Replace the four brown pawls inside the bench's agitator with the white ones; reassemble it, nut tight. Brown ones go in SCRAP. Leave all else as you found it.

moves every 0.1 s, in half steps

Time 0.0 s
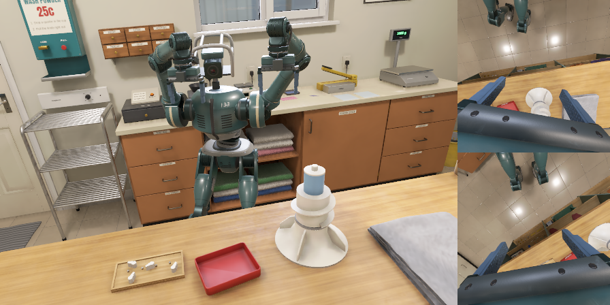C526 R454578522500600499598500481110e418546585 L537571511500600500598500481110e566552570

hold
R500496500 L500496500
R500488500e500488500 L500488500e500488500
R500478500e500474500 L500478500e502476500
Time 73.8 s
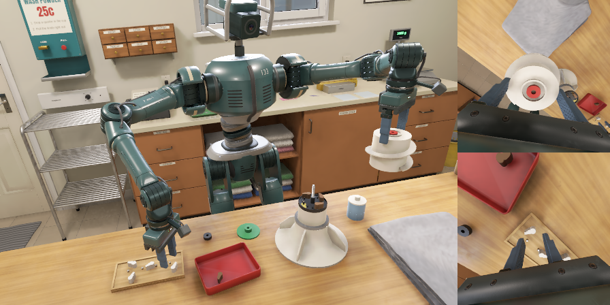C526 R445658404500600500460500408036e407569460 L607589441501600500425500434093e620555512

R447514511500568500500
R445514512500570502500
R451514511500564502500
R459512508500554500500e484496514
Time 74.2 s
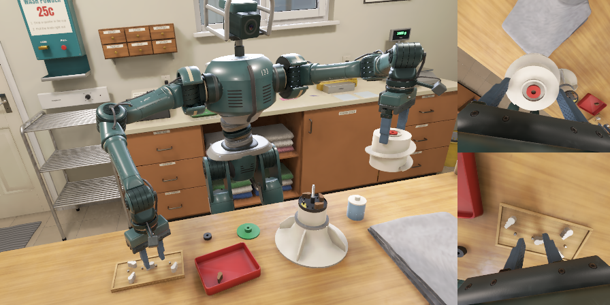C526 R434662406500600500421500439036e402571464 L607589441501600500425500434093e620555512

R475506505498532500500
hold
R500500500500502500500
hold
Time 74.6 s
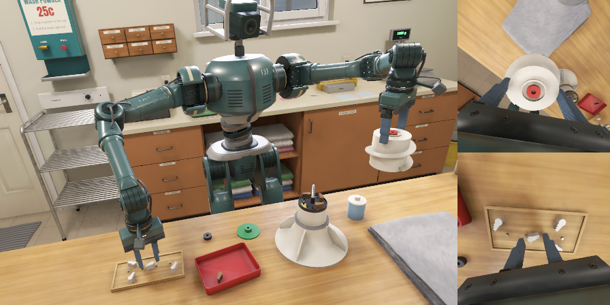C526 R431662407500600500413500451036e401570465 L607589441501600500425500434093e620554512

hold
R500512502500496500500
R500520502500494500497
R500516500
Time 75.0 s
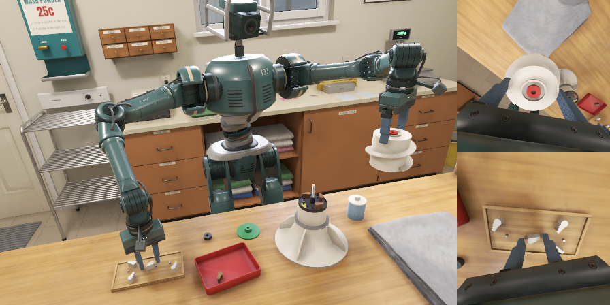C526 R431665407500600500414500450033e401571465 L607589441501600500425500434093e620554512

R500504500500498500497
hold
R500500500500500500497
hold
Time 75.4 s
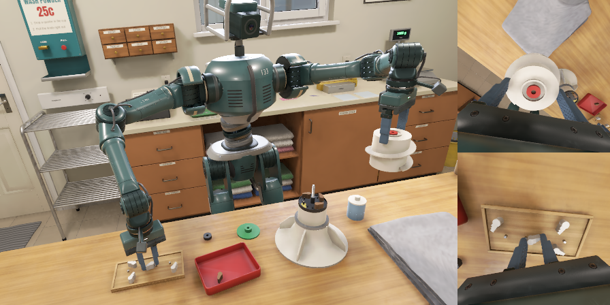C526 R431665407500600500414500449027e402571465 L607589441501600500425500434093e620554512

R500500500500500500497
hold
R500500500500500500497
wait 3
R500494500
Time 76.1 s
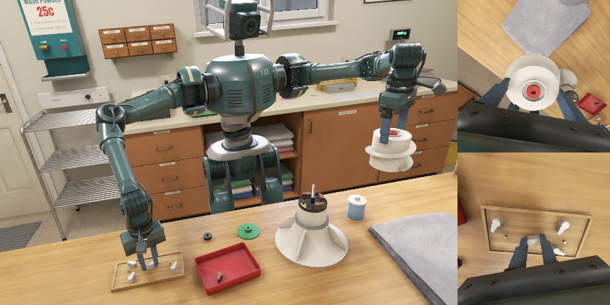C526 R431665407500600500414500449025e402571465 L607589441501600500425500434093e620554512

R500468500
R502436500
R506414501
R515406504500496500500
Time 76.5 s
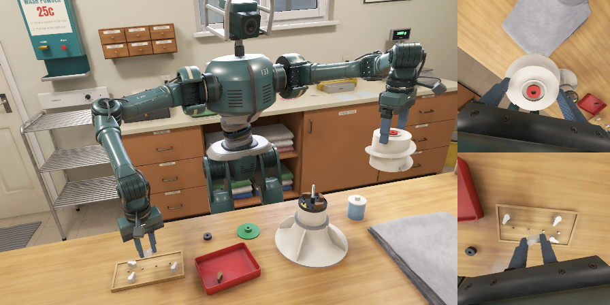C526 R432651407500600500414500449025e398567467 L607589441501600500425500434093e620554512

R544420508500488500500
R572440512502482500500
R591454514502478500500e529478474
R597460515500476500500e536476469
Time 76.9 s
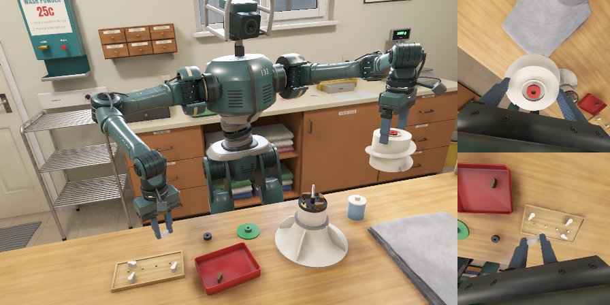C526 R448638410500600500422500437025e400562466 L607589441501600500425500434093e620555512

R599462517500476500500
R599464517500476500500
R597464517500476500500
R597462517500476500500
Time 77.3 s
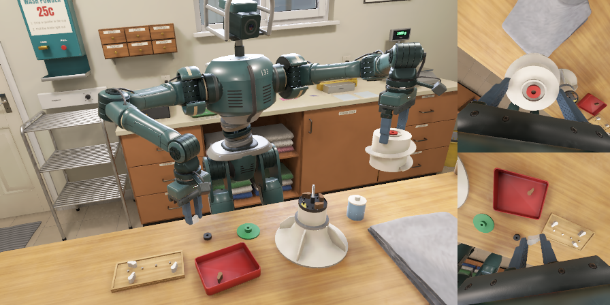C526 R469629414500600500435500424025e409558459 L607589441501600500425500434093e620555512

R597462517502476500500
R599462515502476500500e564476469
R599462515500476500500e569472472
R599462517500476498500
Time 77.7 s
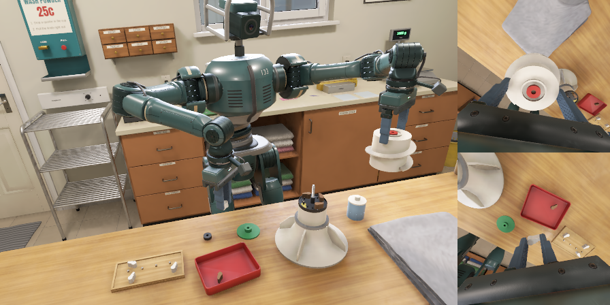C526 R491621418499600500450500413025e423553452 L607589441501600500425500434093e620555512

R597464517500476498500
R597466515500476500500
R599468517500476500500
R603472516500476498500
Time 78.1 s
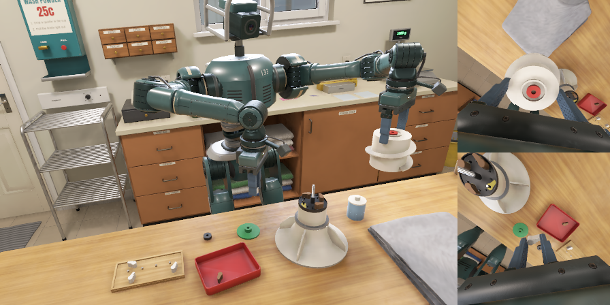C526 R510615421500600500465500406025e440550448 L607589441501600500425500434093e620555512

R601478517500476498500
R601484518500476500500
R603488518500476500500
R601496517500478500500
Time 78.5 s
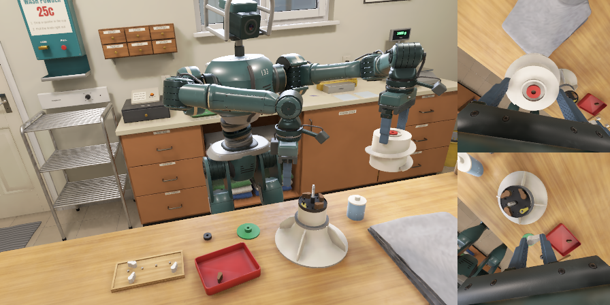C526 R535611425500600500484500401025e461550448 L607589441501600500425500434093e620555512

R579520514500482498500e578512510
R554548509500488498500
R525562503500494500500
R506558499
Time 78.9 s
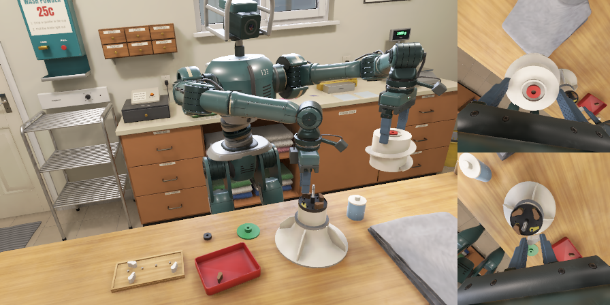C526 R545621427499600501492501400025e474555449 L607589441501600500425500434093e620555512

R500536500
hold
R500498500498500498500
hold
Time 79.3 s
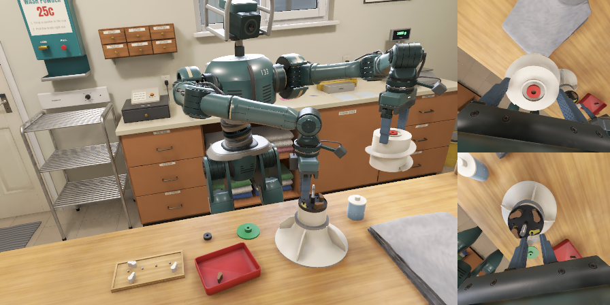C526 R545624427500600500492500400025e474557449 L607589441501600500425500434093e620555512

hold
R498518498
R497534496
R498536498
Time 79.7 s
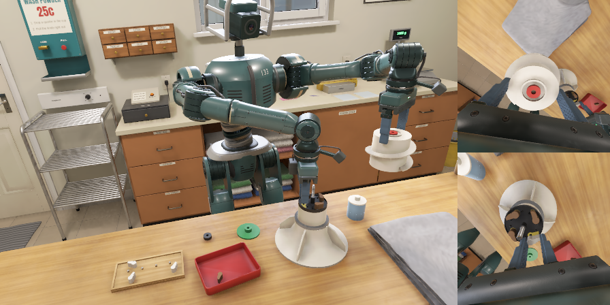C526 R545628427500600500492500400025e474559449 L607589441501600500425500434093e620555512

R500528500
R500516500
R500506500
hold
hold
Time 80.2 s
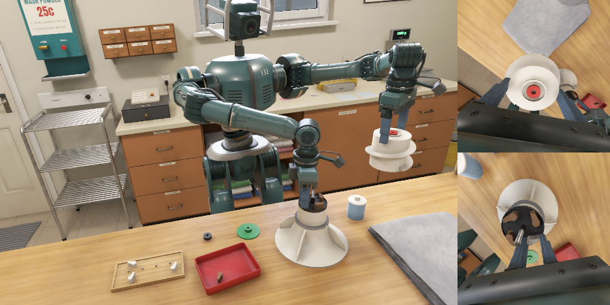C526 R545631427500600500492500400025e474561449 L607589441501600500425500434093e620555512

R500500500500502500511
hold
hold
hold
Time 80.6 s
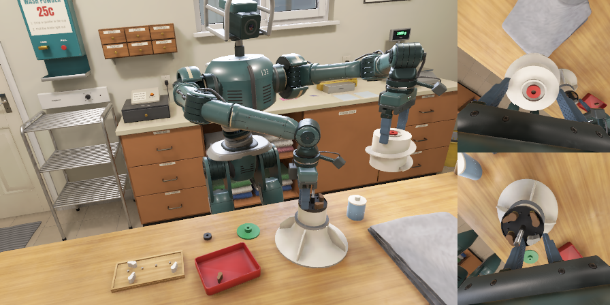C526 R545631427500600500491500400036e474561449 L607589441501600500425500434093e620555512

R500484500
R500456500
R502428502500498500500
R506412503502496500500
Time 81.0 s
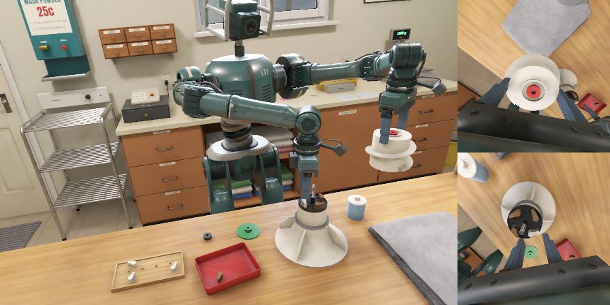C526 R545620427500600500492500400036e473557449 L607589441501600500425500434093e620555512

R524426511502486500500
R552460523500470500500
R562502528500462500500
R554538525500468500500
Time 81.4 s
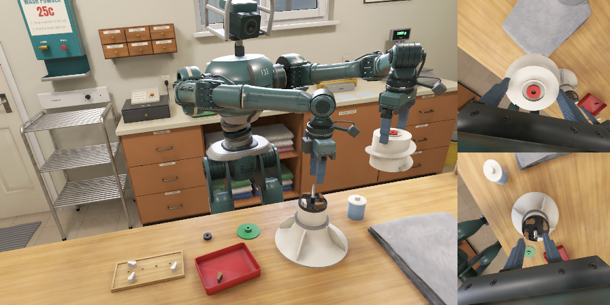C526 R556614432500600500514500401036e482554452 L607589441501600500425500434093e620555512

R532562514500480500500
R513572504
R502564502500498500500
R500548500
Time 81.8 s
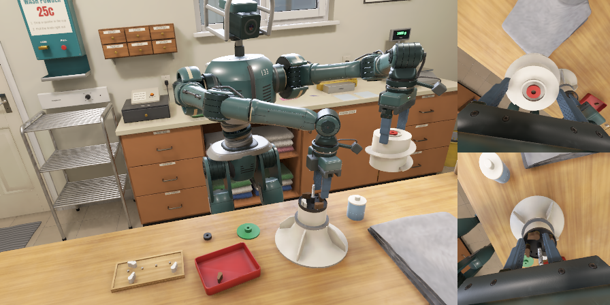C526 R558628433500600500520500402036e487561453 L607589441501600500425500434093e620555512

R500528500500500500497
R500512500
R500502500500500500497
R500500500
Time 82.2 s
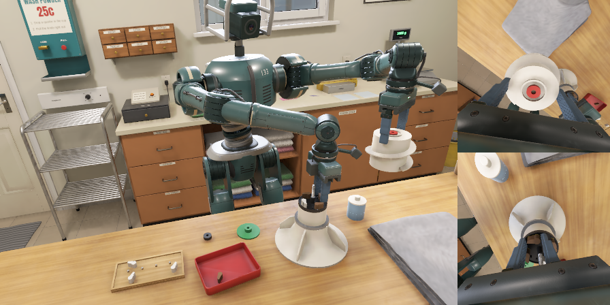C526 R559631433500600500520500402030e487564454 L607589441501600500425500434093e620555512

R500500500500500500497
hold
R500500500500500500497
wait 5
R500466500
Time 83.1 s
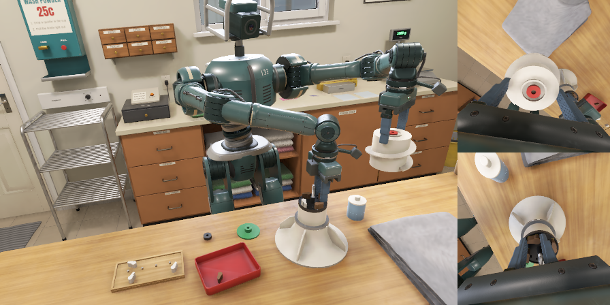C526 R559631433500600500520500402026e487564454 L607589441501600500425500434093e620555512

R498430500
R496406501
R488406498500504500500
R460434487500510500500e458458490
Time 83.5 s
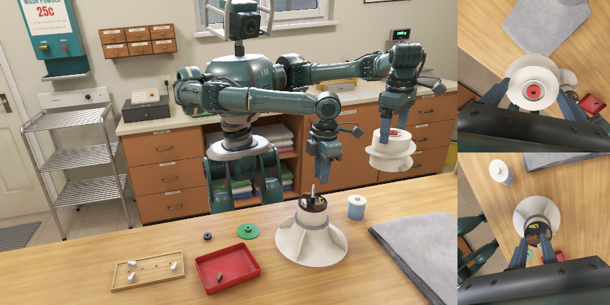C526 R557613433500600500519500402026e485554454 L607589441501600500425500434093e620555512

R428472477500516500500e428472477
R407498470500520500500e410484474
R397508468500522500500e402490477
R395512468500524500500
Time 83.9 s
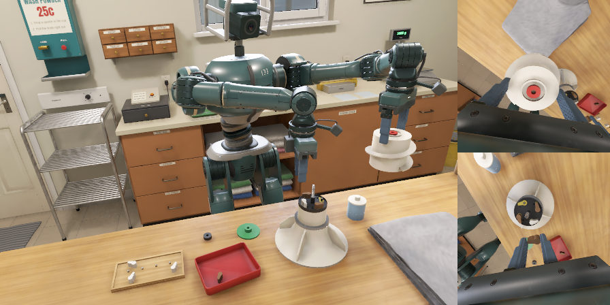C526 R539610427500600500505500400026e467550449 L607589441501600500425500434093e620555512

R395516468500524500500
R399526469500524500500
R401540469500524502500
R411558472502524502500
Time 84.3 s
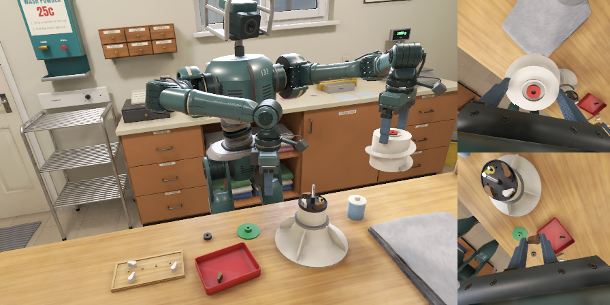C526 R517616419500600500487500401026e447552447 L607589441501600500425500434093e620555512

R420572475500526500500
R429582479500524500500
R435588481500522502500
R441592482500522502500
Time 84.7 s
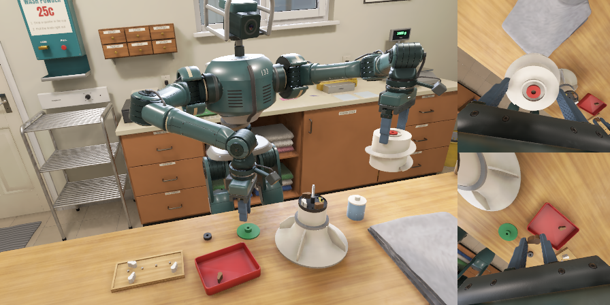C526 R502631415500600500471500404026e435560448 L607589441501600500425500434093e620555512

R447590483498522500500e478534503
R464578489498514500500
R481564494500506500500
R496536501
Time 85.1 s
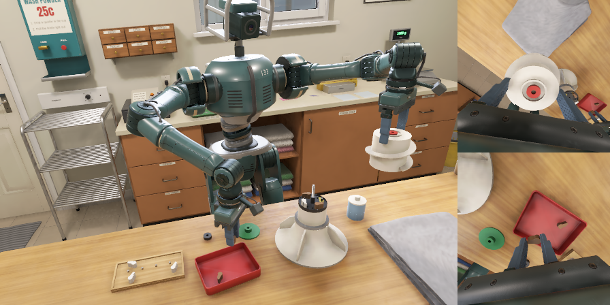C526 R492651412500600500459500409026e433567448 L607589441501600500425500434093e620555512

R500512500
hold
hold
R500526500
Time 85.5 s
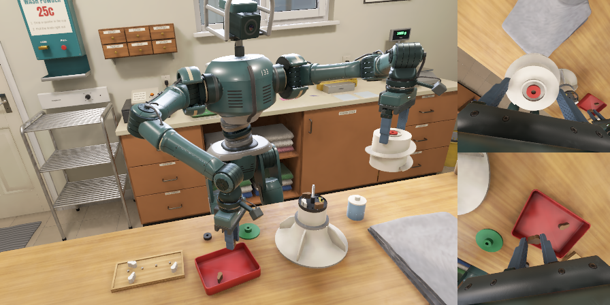C526 R493653412500600500459500409026e433568448 L607589441501600500425500434093e620555512

R500550500
R498558500
R498548498
R500538500
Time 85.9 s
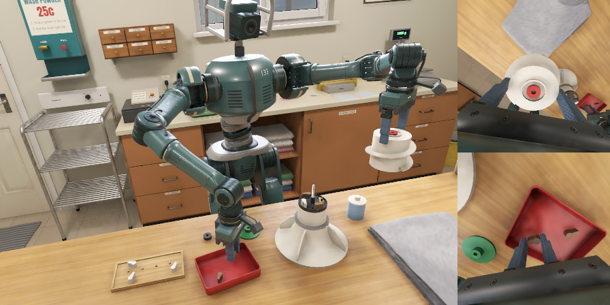C526 R492664412500600501459500409026e435574448 L607589441501600500425500434093e620555512

R500526500
R500514500
hold
hold
hold
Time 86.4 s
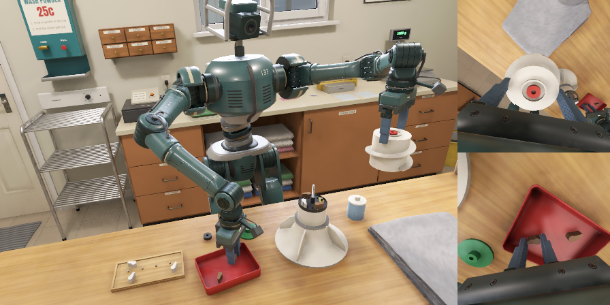C526 R492666412500600500459500409026e436576448 L607589441501600500425500434093e620555512

R500504500500500500510
hold
hold
R500500500
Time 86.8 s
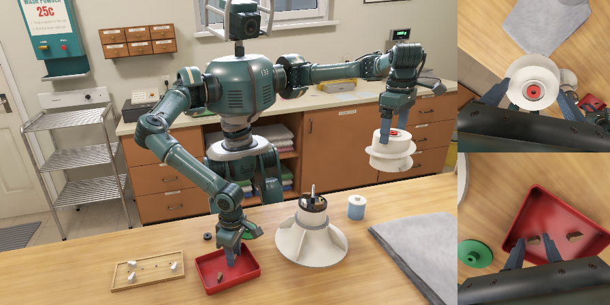C526 R492667412500600500459500409036e436576448 L607589441501600500425500434093e620555512

R500482500
R500454500
R498428500
R492414499
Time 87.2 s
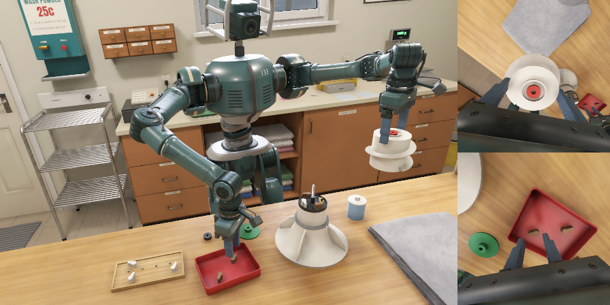C526 R492656412500600500459500409036e434572448 L607589441501600500425500434093e620555512

R473426496e465458507
R442458492e452470517
R416484487
R403498487
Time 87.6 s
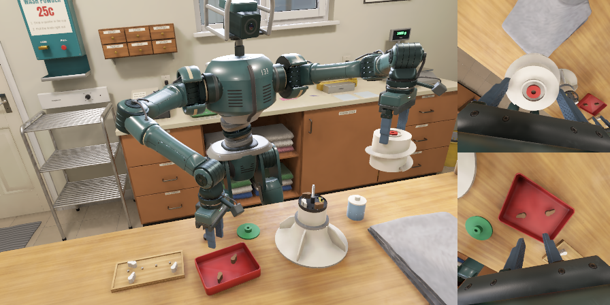C526 R478647409500600500459500409036e424565451 L607589441501600500425500434093e620554512

R401500485
R399504485
R403510485
R409522486
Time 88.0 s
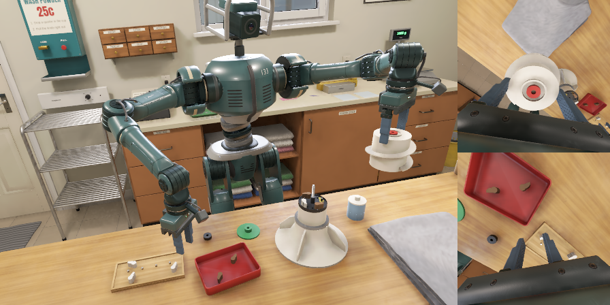C526 R457649406500600500459500409036e411566458 L607589441501600500425500434093e620554512

R432534489
R463548495
R488542498500500500500
R498520498
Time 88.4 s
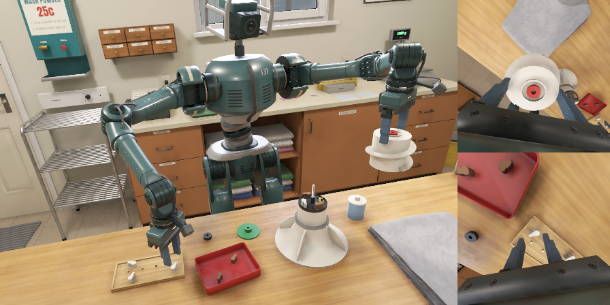C526 R449657404500600500459500409036e408570459 L607589441501600500425500434093e620554512

R500504500
hold
hold
hold
R502516500
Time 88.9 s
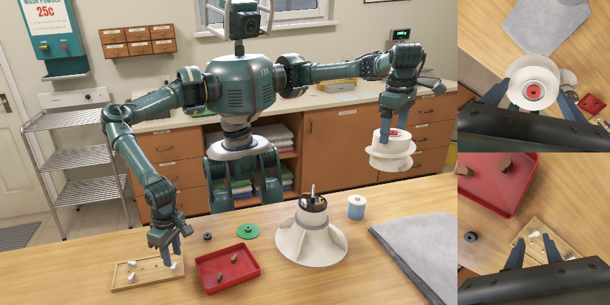C526 R449658405500600500459500409036e408570459 L607589441501600500425500434093e620554512

R504530497
R502524498
hold
R500500500
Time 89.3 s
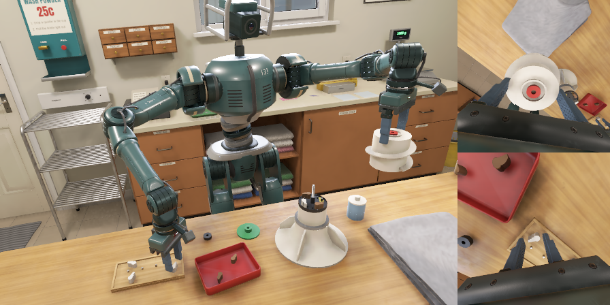C526 R450662404500600500459500409036e410572458 L607589441501600500425500434093e620554512

hold
R500502500
R500510500e504498497
R498518500500502500500e507502495
R498514500
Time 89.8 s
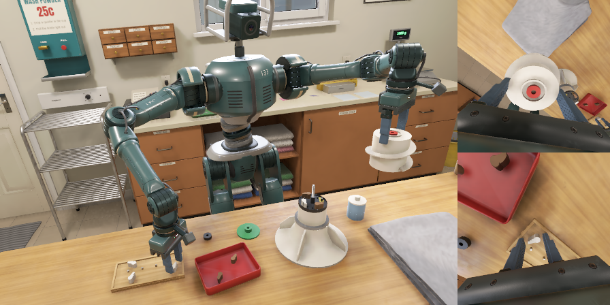C526 R450664404500600500458500409036e411572458 L607589441501600500425500434093e620555512

hold
hold
R500498500500500500497
hold
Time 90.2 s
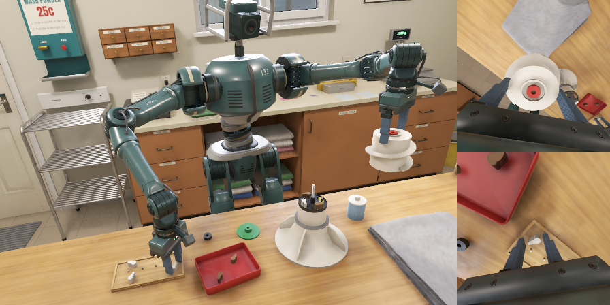C526 R449665404500600500458500409033e411573458 L607589441501600500425500434093e620555512

R500500500500500500497
hold
R500500500500500500497
hold
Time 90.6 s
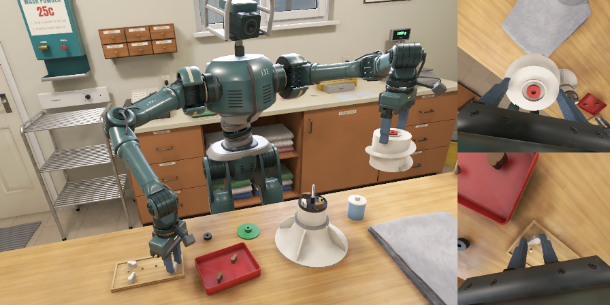C526 R449665404500600500458500409027e411573458 L607589441501600500425500434093e620555512

R500500500500500500497
hold
R500500500500500500497
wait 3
R500494500
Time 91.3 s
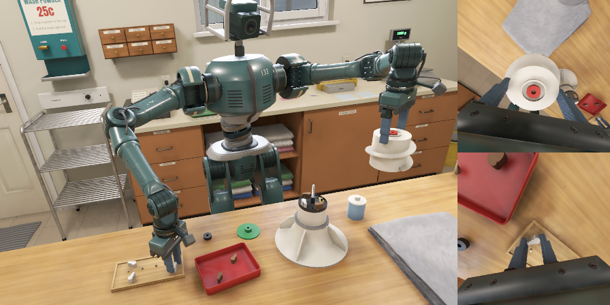C526 R450665404500600500458500409025e411573458 L607589441501600500425500434093e620555512

R500466500
R502432502
R508408503
R523400505500498500500
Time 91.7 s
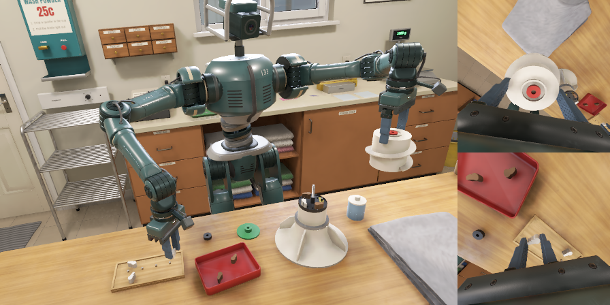C526 R451649405500600499458499409025e407568460 L607589441501600500425500434093e620555512

R552416513502494500500
R582436521502492500500e528470482
R596448523500490500500
R598450525500490500500
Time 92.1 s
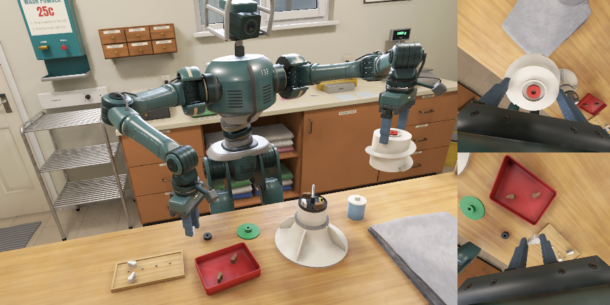C526 R468635409500600500464500407025e411561457 L607589441501600500425500434093e620555512

R598450525500490500500
R598450523500490500500
R600452525500490500500
R600452525500492500500e567474477
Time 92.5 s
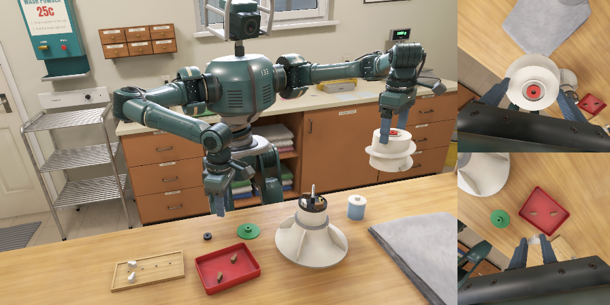C526 R490624415500600500471500404025e423556452 L607589441501600500425500434093e620555512

R598452525500492500500e572470480
R600454525500490500500e574474484
R602460524500490500500e581478487
R604466526500490500500
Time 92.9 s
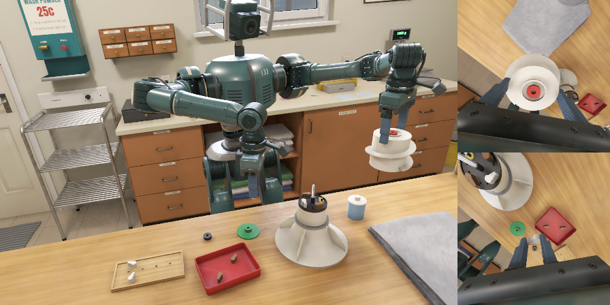C526 R512615421499600500478500403025e440551448 L607589441501600500425500434093e620555512

R605474528500490500500
R607480528500490498500
R609488528500490498500
R608490526500490500500
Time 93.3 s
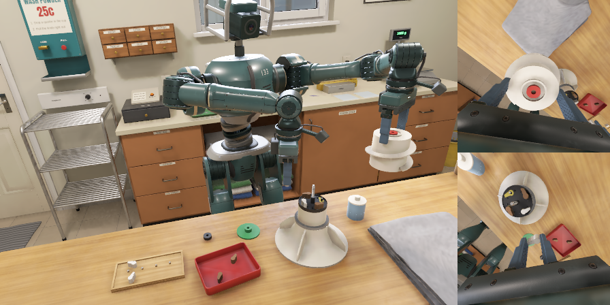C526 R533611426500600500484500401025e461549448 L607589441501600500425500434093e620555512

R609492528500490500500
R607496528500492498500
R588522522500494498500
R563548516500494500500
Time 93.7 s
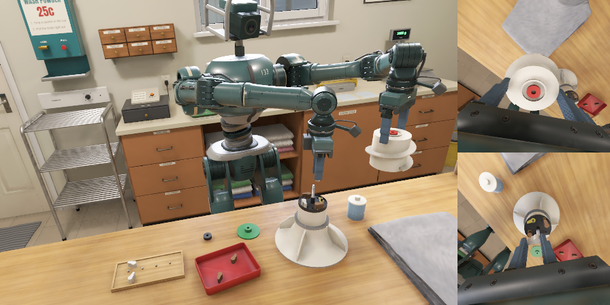C526 R556613432500600500491500400025e482553453 L607589441501600500425500434093e620555512

R533562506
R510562501
R500538500
R498512500
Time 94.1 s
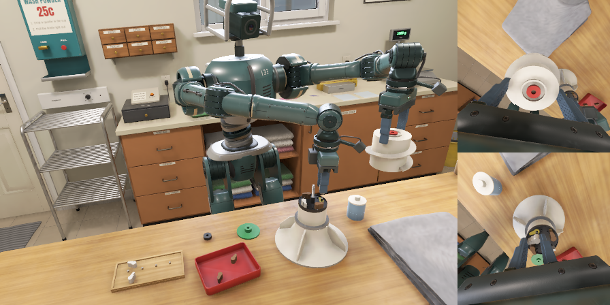C526 R559623433499600501492500400025e488559454 L607589441501600500425500434093e620555512

hold
hold
R500516500
R500532498
R500536500500502500500
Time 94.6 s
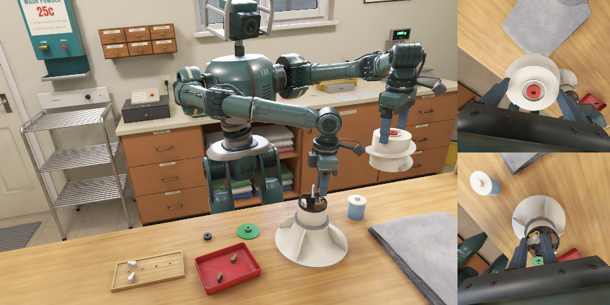C526 R559627433500600500492500400025e488561454 L607589441501600500425500434093e620555512

R500530500
R500516500
hold
R498504500
hold
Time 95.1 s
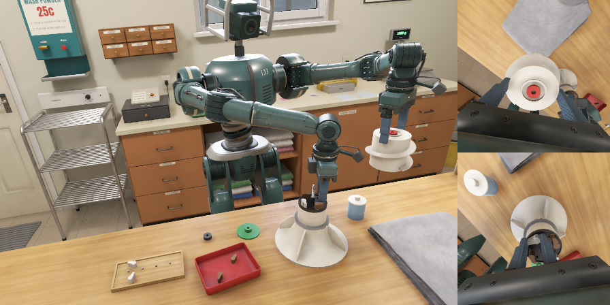C526 R559630433500600500491500400025e488563454 L607589441501600500425500434093e620555512

R498504500500500500511
hold
hold
hold
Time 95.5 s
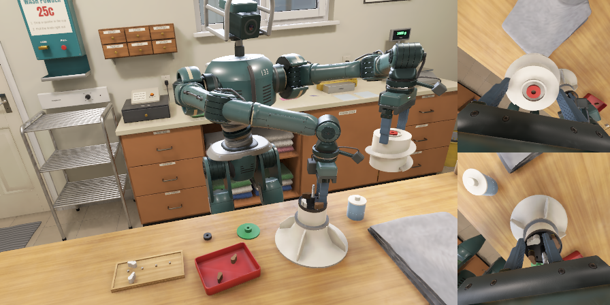C526 R559631433500600500491500400036e488563454 L607589441501600500425500434093e620555512

R500496500
R502480498500510500500
R501466494500526500500
R500474486498548500500
